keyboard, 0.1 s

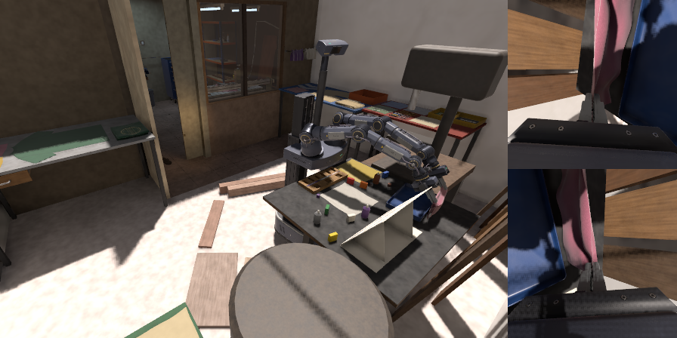R 948 828 1072, 45 75 -48, 51 -66 -55, 2. L 1076 828 1190, 45 75 -49, -51 66 55, 2. Base. Camera 1759, 0 51 86, 100 0 0

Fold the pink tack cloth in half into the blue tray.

R> x1 L> x2
